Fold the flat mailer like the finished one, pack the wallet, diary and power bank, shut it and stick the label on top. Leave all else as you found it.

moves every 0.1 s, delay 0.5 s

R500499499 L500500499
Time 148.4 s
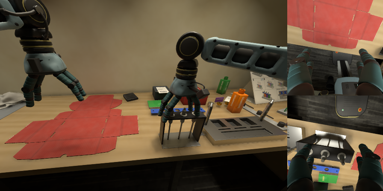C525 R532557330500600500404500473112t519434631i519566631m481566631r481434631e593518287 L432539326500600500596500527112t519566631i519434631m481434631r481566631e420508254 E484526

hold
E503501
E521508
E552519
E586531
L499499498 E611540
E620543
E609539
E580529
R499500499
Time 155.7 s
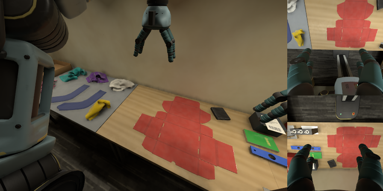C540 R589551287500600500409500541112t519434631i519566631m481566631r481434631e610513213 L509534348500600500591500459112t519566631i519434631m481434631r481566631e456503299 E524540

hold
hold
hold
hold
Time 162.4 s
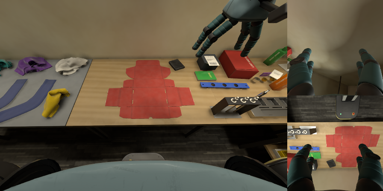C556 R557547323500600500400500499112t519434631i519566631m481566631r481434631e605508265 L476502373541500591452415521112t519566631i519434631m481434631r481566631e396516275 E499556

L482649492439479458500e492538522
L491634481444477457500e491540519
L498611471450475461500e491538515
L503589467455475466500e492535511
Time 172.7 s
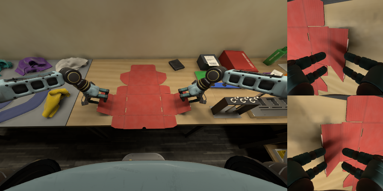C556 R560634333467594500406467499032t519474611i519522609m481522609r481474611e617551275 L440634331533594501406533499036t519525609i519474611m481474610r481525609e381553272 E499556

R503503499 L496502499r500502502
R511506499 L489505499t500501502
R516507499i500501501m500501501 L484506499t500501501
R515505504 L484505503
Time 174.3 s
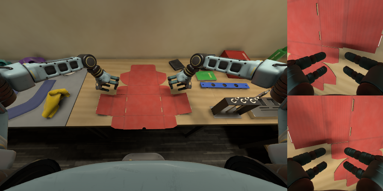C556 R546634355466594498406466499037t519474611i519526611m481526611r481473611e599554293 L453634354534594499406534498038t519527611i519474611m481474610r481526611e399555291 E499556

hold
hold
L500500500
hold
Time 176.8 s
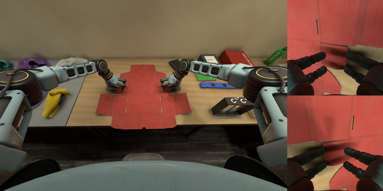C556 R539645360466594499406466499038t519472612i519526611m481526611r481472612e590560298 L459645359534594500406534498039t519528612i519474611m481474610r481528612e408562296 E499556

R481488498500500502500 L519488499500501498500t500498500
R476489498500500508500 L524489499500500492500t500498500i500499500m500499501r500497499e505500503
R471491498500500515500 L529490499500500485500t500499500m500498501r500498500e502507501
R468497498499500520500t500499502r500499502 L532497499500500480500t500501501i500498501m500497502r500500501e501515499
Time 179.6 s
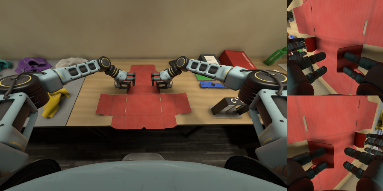C556 R518633360438579500421438499037t519473611i519527611m481527611r481473611e590564298 L480633359562579501421562499037t519526611i519474610m481474610r481527611e409566296 E499556

R516500433500500494500 L486500432500501507500
R518506431499499492500t500499501 L484506431499501507500
R518508432499499492500 L484509432499501508500e471490469
R519510432499499492500 L483509432499500508500e474492468
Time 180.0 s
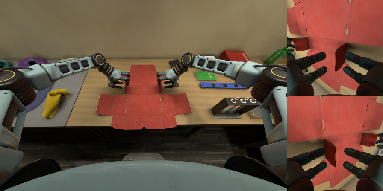C556 R528631356447585500415447499037t519474610i519527611m481527611r481473611e595559296 L470631355553585501415553499037t519526611i519474610m481474610r481526611e404560294 E499556

R519510432499500492500 L483510431499500508500e476493468
R519510431499500492500e525506462 L483509431499500508500
R517509435499500492500e521510461 L484509435499501508500
R512506454 L489506453
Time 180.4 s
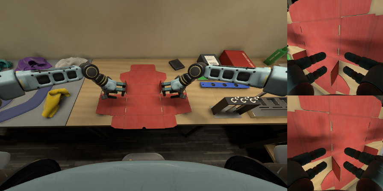C556 R534630335454589501411454499037t519474611i519527611m481527611r481473611e608552286 L465630334547588501412547499037t519526611i519474610m481474610r481526610e390554284 E499556

hold
hold
R501501499499499499500
hold
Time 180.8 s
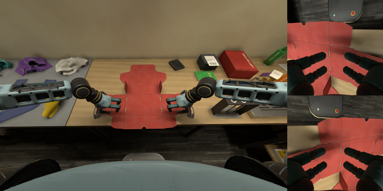C556 R541634313462592501408462499037t519473611i519527611m481527611r481473611e617550274 L459634312538592502408538499037t519526611i519474610m481474610r481526610e381552272 E499556

R500499498
hold
hold
R499514500 L501514499
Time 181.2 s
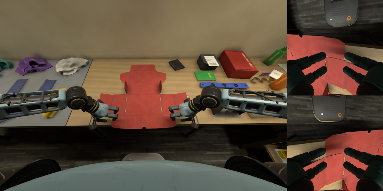C556 R543635305465594500406465499037t519473611i519527611m481527611r481473611e621553267 L457635303535594501406535499037t519526611i519474610m481474610r481526610e378553266 E499556

R499527501e494512510 L502527499
R499530500 L502530499
R498523499 L502523499
R497515498 L503515498
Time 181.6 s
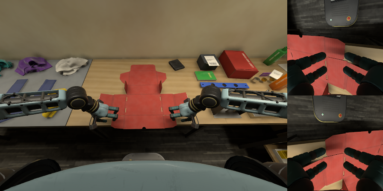C556 R543635304466594500406466499037t519473611i519527611m481527611r481473611e621553267 L457635303535594500406535499037t519526611i519474610m481474610r481526610e378553266 E499556

R495511498 L505511498
R492508499 L508508499
R490505500 L510505500500499500500
R492497499 L508497500
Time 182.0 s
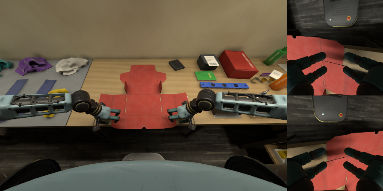C556 R543643304466594499406466498037t519473611i519527611m481527611r481473611e620556269 L457643303535594500406535499037t519526611i519474610m481474610r481526610e380555269 E499556

R494489499 L506489499
R494484499 L507483499
R493481499t500502499 L508481499t500499499r500499499
R491481499t500502498r500502498 L509481499
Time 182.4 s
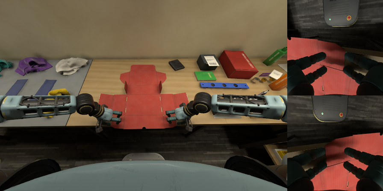C556 R541647305466594499406466498037t519473611i519527611m481527611r481473611e618558272 L459647303535594500406535499037t519526611i519474610m481474610r481526610e381557272 E499556

R489482499t500503498r500503498 L511482499
R486484499t500503497r500503497 L513483499t500498498
R484485499 L515485499
R482486499 L516487499r500499499
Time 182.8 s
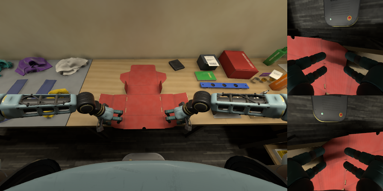C556 R540644304466594499406466499039t519472613i519527611m481527611r481472613e618557273 L461644303534594500406534498038t519528612i519474610m481474610r481528612e382556272 E499556

R481488498500500502500t500501499r500501499 L518489500500500498500t500499499
R476489498500500508500 L523490500500500492500
R471491498500499515500 L528490500500500485500
R468497498500500520500t500498502r500498502 L531496500501500480500r500502502
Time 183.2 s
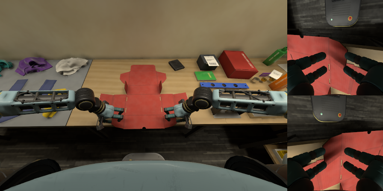C556 R537638305467594500406467499037t519473611i519527611m481527611r481473611e618556273 L463637304534594500406534498037t519527611i519474610m481474610r481527611e381554273 E499556

R468505498499500522500t500497504r500497504 L532504500501500478500t500502503
R469513498499500523500t500495504r500496504 L530512500500500477500t500504504r500505504
R471520499499500523500t500492505r500493505e497518503 L528519500500500477500t500507505r500507506e503520502
R474524499500501520500t500488506r500489507e494519506 L527523500500499480500t500511506r500511507e506520506
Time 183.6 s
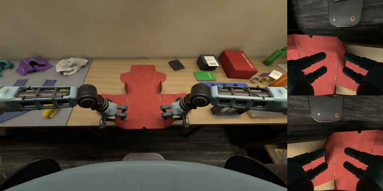C556 R532632305463593500407463498034t519476608i519527611m481527611r481476608e617554276 L469632304537593500407537499035t519524608i519474610m481474610r481524608e383553276 E499556

R474520501501501517500t500493503r500493504 L527520501501499484500t500509503r500504502
R477519498t500499500r500496502 L524519499501499490500t500503501
R480520496t500501499 L520521497501500495500t500499499r500499499
R486516497500500502500r500499500 L513516498
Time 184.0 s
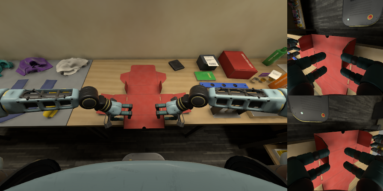C556 R521631305443582499418443498028t519482607i519527611m481527611r481481606e617557277 L480631304557582500418557499028t519517607i519474610m481474610r481521608e383556276 E499556

Rt500501499 Lt500499498r500499499
Rr500500499 Lt500499499
hold
hold
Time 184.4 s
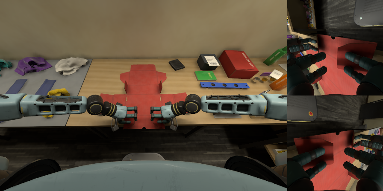C556 R512638304430571499429430498038t519472612i519527611m481527611r481472612e614562278 L488638304570571501429570498038t519528612i519474610m481474610r481528612e386562278 E499556

R501499499 L499499499
R507490500 L493490499
R514481500500500499500 L486481499500500501500
R522476500500500495500 L478477499500500505500
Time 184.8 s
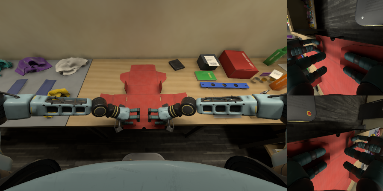C556 R509641304429571499429429499037t519473611i519527611m481527611r481473611e611565281 L491641304571571501429571499037t519526611i519474610m481474610r481526611e389565281 E499556

R525478498500500490500 L475478498500500510500
R526483499500500485500 L474483498500500515500
R526487500500500482500r500499500e505481496 L474487499500500518500e495481496
R529491500501500486500r500500499e507485490 L471492499500500514500e493485491
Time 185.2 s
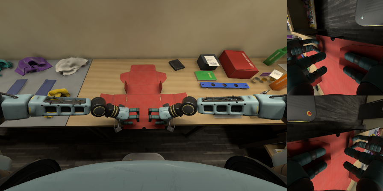C556 R511640304429571499429429499037t519473611i519527611m481527611r481473611e611565280 L490640303571571501429571499037t519526611i519474610m481474610r481526611e389564280 E499556

R531493501r500500499 L469493499e489490482
R524485506500500497500 L478485498499499504500e490491483
R512477513499502498500t500495505i500506505m500506505r500494506 L491475498498496503500
R498478523496512496500t500485516i500518519m500518519r500481520 L503477500496488505500
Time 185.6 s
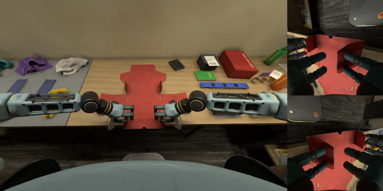C556 R519633304438579499422438499037t519473611i519527611m481527611r481473611e616559275 L481633303562578501422562499037t519526611i519474610m481474610r481526611e383559275 E499556

R488487531493523494500t500481519i500521519m500521519r500478520 L509487503495480507500
R482494535491532492500 L512497503493475509500
R480497536490536491500t500491506r500492505 L513500503493473509500
R480497536490537491500e468489540 L513502502493472510500
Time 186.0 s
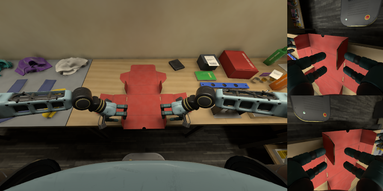C556 R528629305446584500416446498037t519473611i519527611m481527611r481474610e620555270 L472629303554584501416554498037t519526611i519474610m481474610r481526611e380554270 E499556

R480497535490537491500 L512502501493471510500
R480497536490537491500 L512503501493471510500
R480497537491537491500 L511503501493471510500
R480498537491538491500 L511503500493472510500e530497529
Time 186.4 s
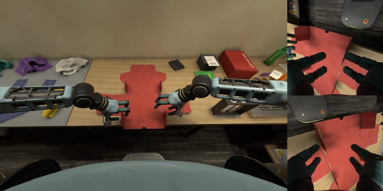C556 R525625316453588505415453525077t519454630i519547630m481547630r481452630e616553276 L475625304546589507414546476037t519526611i519474610m481474610r481526611e382552272 E499556

R479498536491538491500e452495530 L510503500493472510500
R479499535490537491500e449495527 L509503499493472510500
R479502534490537491500 L509504497493472509500
R475512530490537491500 L509506494495471507500
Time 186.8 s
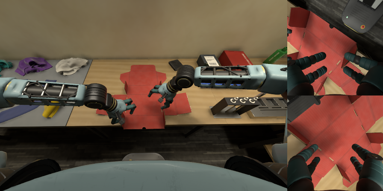C556 R519625328467594511430468564081t519451631i519548631m481548631r481451631e605550290 L478626305531594512423532445037t519526611i519474610m481474610r481526611e389551282 E499556

R471525524491537491500 L510509491498471506500
R468539517491534491500 L510513486501471504500
R470547512492530492500 L510517482505470502500
R479545506495521495500 L509520478507470500500
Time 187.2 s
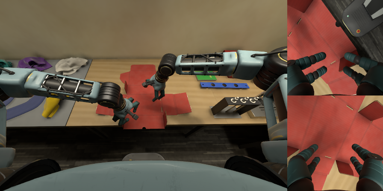C556 R512624341482598511462483591081t519451631i519548631m481548631r481451631e589547300 L481627305516598511442518420037t519526611i519474610m481474610r481526611e399550291 E499556

R489537501 L509519477508472500500e524518510
R498525499 L507513483505480499500
R501516499 L505507490
R501509499
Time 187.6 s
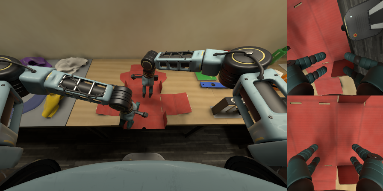C556 R503633349497600503502497600081t519451631i519549631m481548631r481451631e568552306 L485630302505599512471513405037t519526611i519474610m481474610r481526611e408552297 E499556

hold
L500500501500500500500
R501509499
hold
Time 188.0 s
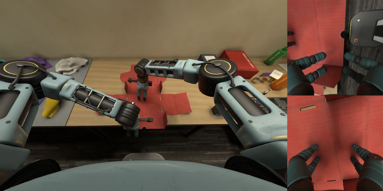C556 R499644350500600500516500599081t519451631i519548631m481548631r481451631e555561306 L487636296500598520500520402037t519526611i519474610m481474610r481526611e416558301 E499556

hold
Rt500501501i500501501m500501501
Rt500501500 L500502501501500500500
L499512501507500501500
L499523501514500501500
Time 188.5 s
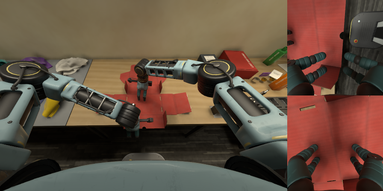C556 R499644351500600500516500599081t519451631i519548631m481548631r481451631e555562307 L487637296500598521502521402037t519526611i519474610m481474610r481526611e417559302 E499556

Rr500500501 L499531500519500501500
Rt500501501 L500533500519500500500
L501527503515500500500e518519501
L501520507511501499500
L500510513
R501510499t500502500i500501500 L500503516
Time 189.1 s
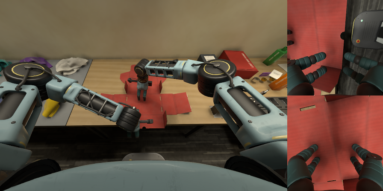C556 R499644351500600501516499599081t519451631i519549631m481549631r481451631e555562307 L487640297499596527501527404037t519526611i519474610m481474610r481526611e419561302 E499556

L499492514498500500500
L500483509495500500500
L500476505492500500500
Rm500501500 L500474507491500500500e488476501
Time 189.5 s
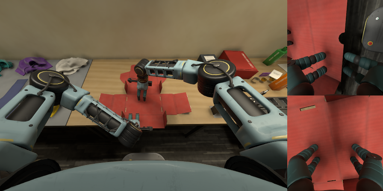C556 R499644351500600500516500599081t519451631i519548631m481548631r481451631e555562307 L487650298499589545501545411037t519526611i519474610m481474610r481526611e425568303 E499556

Ri500501500 L500474510490500500500
L500476513489500500500
L500478516488500500500
L500480519487500500500
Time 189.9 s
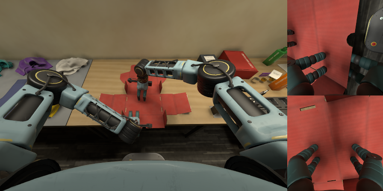C556 R499644351500600500516500599081t519451631i519548631m481548631r481451631e555562307 L487649302500589545501545411037t519526611i519474610m481474610r481527611e423566303 E499556

L500482522486500500500
L500484524486500500500
L501489526486500499500
L500494525487500499500i500501500m500501500
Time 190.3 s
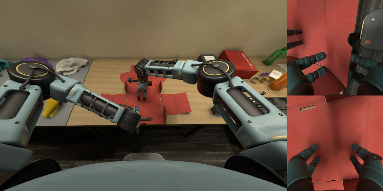C556 R498644351500600500516500599081t519451631i519549631m481549631r481451631e554562307 L487641305500594535501535406037t519527611i519474610m481474610r481527612e419559303 E499556

L500502518491499499500t500495498i500508497m500508497r500492497
Ri500501500 L500508510t500490495i500514493m500514493r500485493
L500513503498500500500t500487493i500517489m500517489r500481489
L500515500t500491495i500512492m500512492r500485492
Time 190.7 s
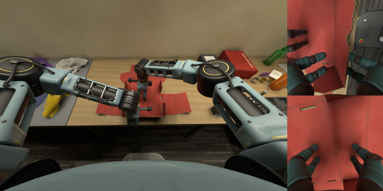C556 R499644351500600500516500599081t519451631i519549631m481549631r481451631e554562307 L487635311499598521501521402037t519527611i519474610m481474610r481527612e415555302 E499556

L500515500t500492496i500510495m500510495r500489493
L500515501i500506500m500506500r500493499e504505501
L500515501t500496498i500502502m500502502r500497503e504504501
L500514501i500500502
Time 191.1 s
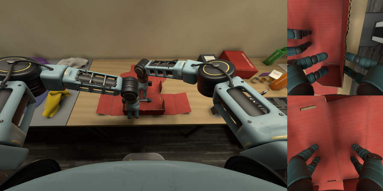C556 R499644351500600500516500599081t519451631i519549631m481549631r481452631e555562307 L487635317500600509501509400028t519523610i519480608m481480608r481523610e415555302 E499556

Ri500499500 L500513500i500500501m500500501
Rm500499500r500498500 L500511499t500497497i500501499m500502499r500496499
L500510498t500496497i500503498m500503498r500494498
L500509497t500492496i500507497m500507497r500490497
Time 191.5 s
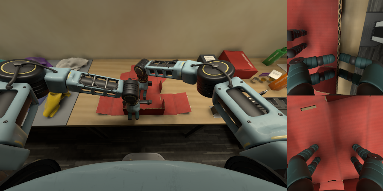C556 R499644352500600500516500599081t519452631i519550631m481550631r481453631e554562308 L487639316500600509501509400005t519514606i519493601m481493601r481512603e416557302 E499556

Rt500501501r500498501 L500509498r500492499
L500511499t500494497i500506498m500506498r500493500
Rm500499501 Lt500495498i500506497m500506497
Ri500499501 Li500505499m500506499r500491496
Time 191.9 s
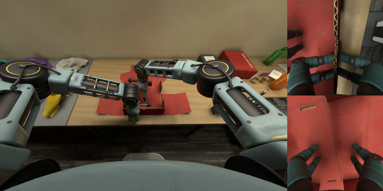C556 R499644352500600500516500599081t519452631i519549631m481549631r481452631e554562307 L487643315500600509501509400003t519513606i519494603m481494603r481512605e417559302 E499556

L500510502t500495497m500505499
Rr500497500
Rt500499500
Rr500496500
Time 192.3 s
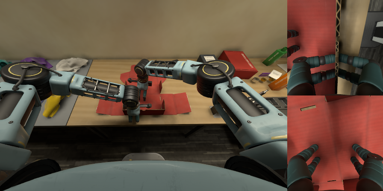C556 R499644352500600500516500599081t519452631i519549631m481549631r481452631e554563308 L487644314500600509501509400000t519509605i519496602m481496602r481509604e417560302 E499556

R502499501t500498499 L500510503497500500500
R504479502r500495499e508482503 L500510504492500500500
R508461505499501504500 L500510504490500500500
R512450508498505512500r500500499 L500510503492500500500
R516455511495509521500i500500499m500501499r500502500
